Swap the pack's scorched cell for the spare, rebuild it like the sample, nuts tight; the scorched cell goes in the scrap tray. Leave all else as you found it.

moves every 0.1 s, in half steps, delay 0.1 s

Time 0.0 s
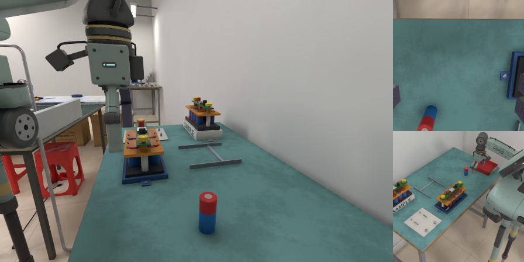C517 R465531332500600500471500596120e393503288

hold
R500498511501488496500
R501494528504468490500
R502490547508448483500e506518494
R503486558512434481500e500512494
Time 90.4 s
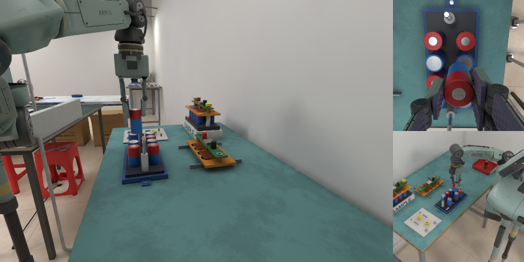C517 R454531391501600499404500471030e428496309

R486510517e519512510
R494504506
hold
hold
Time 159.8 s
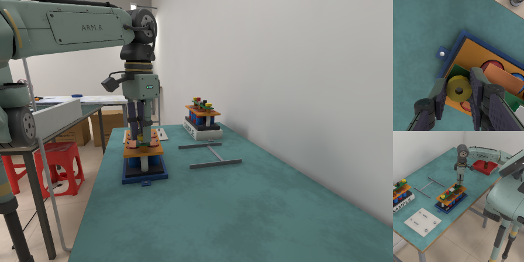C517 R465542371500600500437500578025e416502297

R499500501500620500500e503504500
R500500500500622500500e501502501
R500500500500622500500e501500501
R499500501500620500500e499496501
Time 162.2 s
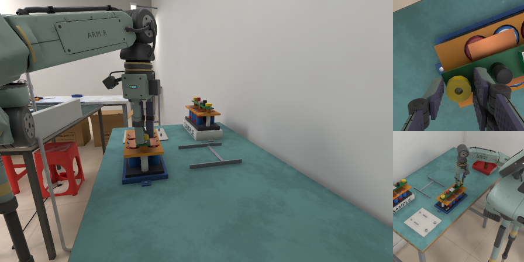C517 R465542371500600500495500600034e421508297

R500500500500382500500e497494500
R500500500500378500500e494492500
R500500500500380500500e500500500
R500500500500378500500e503504500
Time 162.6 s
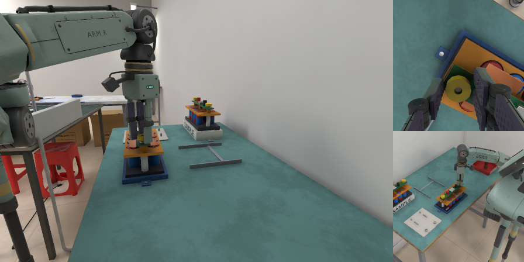C517 R465542371500600500421500561034e420507297

R500500500500380500500e500500500
R500500500500378500500e496492502
R500500500500380500500e500500500
R500500500500378500500e504506498
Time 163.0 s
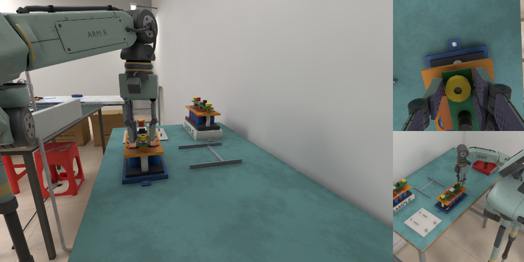C517 R465542371500600500403500477034e420507297

R500500500500380500500e501504499
R500500500500380500500e496494499
R500500500500382500500e500500500
R500500500500378500500e501504499
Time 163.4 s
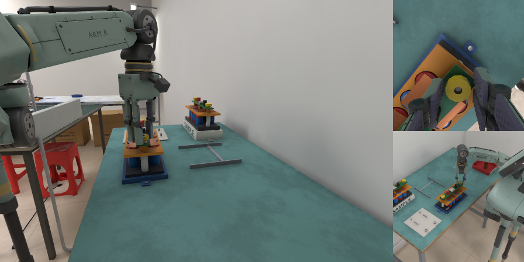C517 R465542371500600500455500411034e421508297

R500500500500378500500e500502500
R500500500500380500500e501504499
R500500500500380500500e504508498
R500500500500396500486e514520500
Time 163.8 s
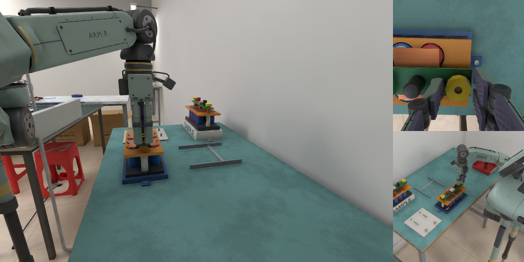C517 R465542371500600500541500409034e421508297

R500500500500476500500
R500502500500564500500e475464501
R500500500500614500500e455436504
R500500500500622500500e472458503
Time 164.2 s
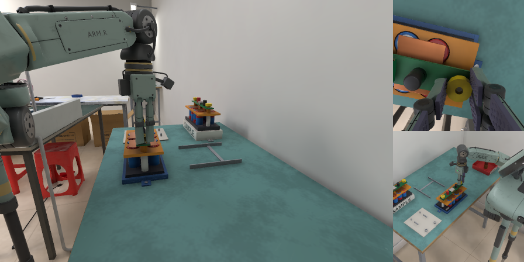C517 R465542371500600500540500408025e420507297

R500500500500622500500e493490502
R499500499500620500500e497496500
R499500499500622500500e497498500
R499500499500620500500e499500499
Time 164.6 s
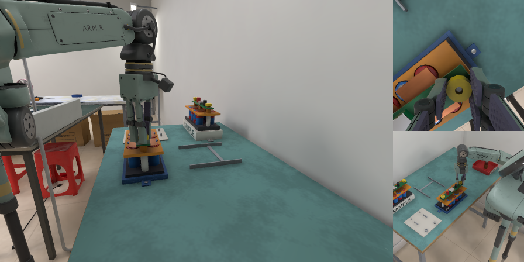C517 R465542371500600500453500411025e417502297

R499500499500620500500e501504499
R499500499500622500500e501504499
R499500499500620500500e497498500
R499500499500620500500e497498500
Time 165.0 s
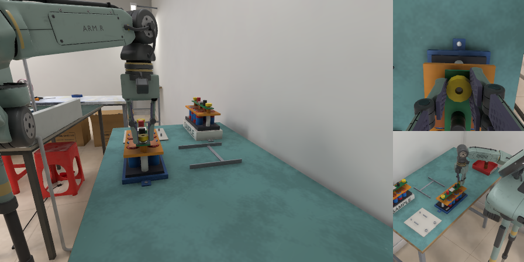C517 R465542371500600500402500478025e417502297

R499500499500622500500e501504499
R499500499500620500500e501504499
R497500500500618500500e500502500
R499500501500622500500e496494502
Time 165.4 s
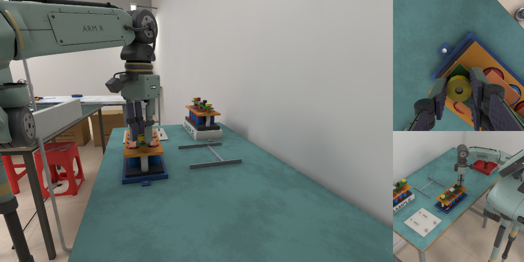C517 R465542371500600500422500562025e417502297

R499500501500620500500e497496500
R499500501500622500500e504504498
R500500500500618500500e503502500
R500500500500620500500e496492502
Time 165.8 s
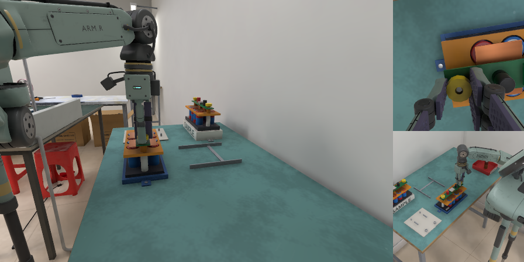C517 R465542371500600500497500600025e417502297

R500500500500622500500e497494503
R500500500500622500500e504504501
R501500501500620500500e501502501
R501500501500622500500e501498501
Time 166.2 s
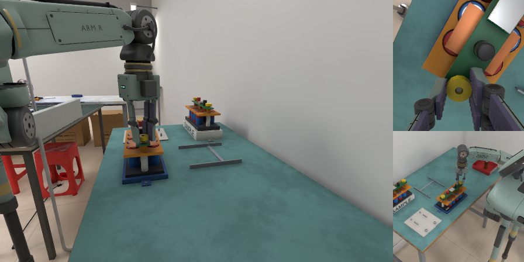C517 R465542371500600500576500565025e416502297

R501500501500620500500e499496501
R500500500500614500500e496492502
R500500500500570500500
R500500500500530500500
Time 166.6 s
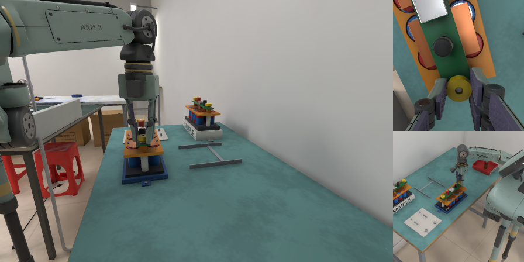C517 R465542371500600500599500490025e416501297

hold
hold
R500500500500450500510
R500500500500402500509
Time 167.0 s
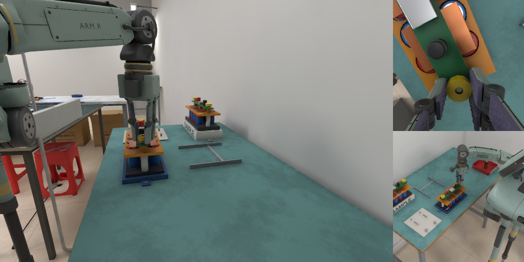C517 R465542371500600500599500487025e415500298

R500500500500382500500e530542498
R500500500500378500500e516520501
R500500500500380500500e504504501
R500500500500378500500e501500501
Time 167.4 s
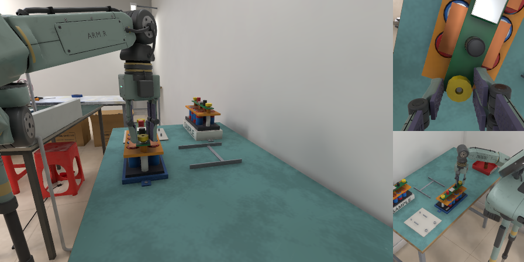C517 R465542371500600500575500566034e420508297

R500500500499378499500e499496501
R500500500500380500500e501500501
R500500500500380500500e501500501
R500500500500378500500e499498501
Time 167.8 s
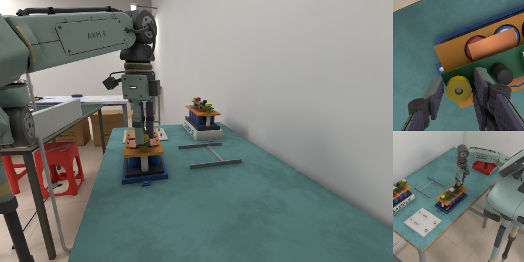C517 R465542371500600500496500600034e421508297

R500500500500380500500e497496500
R500500500500380500500e503504500
R500500500500378500500e503502500
R500500500500376500500e499496501
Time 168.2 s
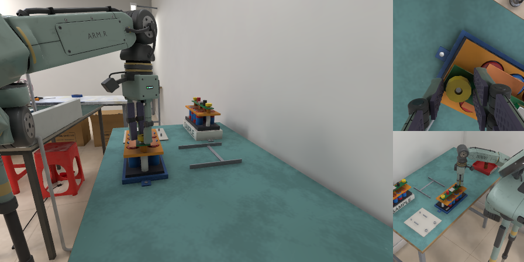C517 R465542371500600500421500561034e421508297

R500500500500380500500e496492502
R500500500500380500500e503504500
R500500500500380500500e503504500
R500500500500378500500e500500500
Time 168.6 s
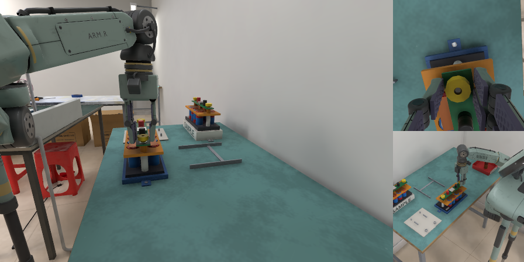C517 R465542371500600500403500477034e421508297

R500500500500380500500e497494500
R500500500500380500500e503502500
R500500500500378500500e500500500
R500500500500378500500e497498500
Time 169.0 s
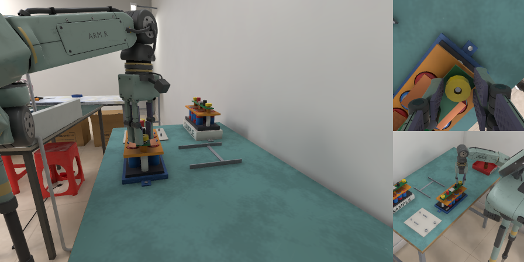C517 R465542371500600500455500411034e421508297

R500500500500380500500e497496500
R500500500500380500500e508512500
R500500500500380500500e507512498
R500500500500398500486e508514500
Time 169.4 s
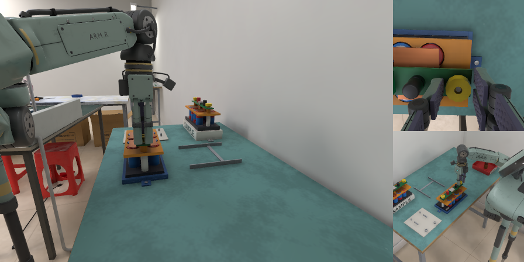C517 R465542371500600500541500409034e421509297

R500500500500478500500
R500502500500566500500e475462501
R500500500500610500500e458438504
R500500500500622500500e472458503
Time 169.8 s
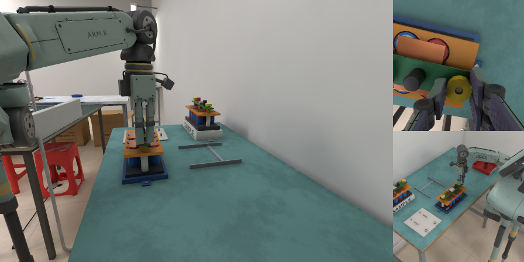C517 R465542371500600500540500408025e420507297

R500500500500624500500e492490500
R500500500500622500500e497496500
R499500499500620500500e497498500
R499500499500622500500e499500499
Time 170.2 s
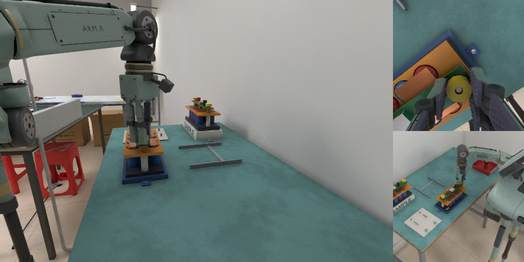C517 R465542371500600500454500411025e417502297

R499500499500622500500e501504499
R499500499500620500500e503506500
R499500499500618500500e497498500
R500500500500618500500e497496500
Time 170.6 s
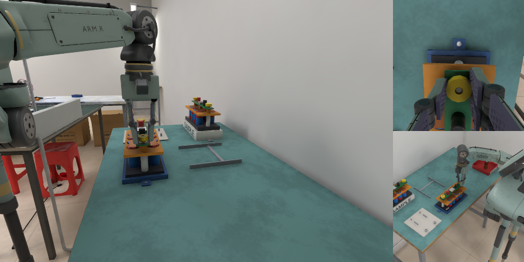C517 R465542371500600500402500479025e417502297

R500500500500620500500e503502500
R500500500500620500500e503504500
R500500500500622500500e501504499
R499500501500620500500e496494502
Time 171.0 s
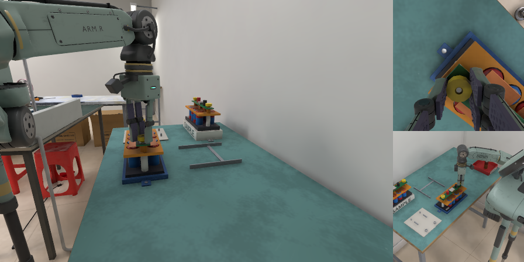C517 R465542371500600500421500562025e417502297

R499500501500620500500e499496501
R499500501500620500500e503504500
R500500500500620500500e503502500
R500500500500622500500e501500501
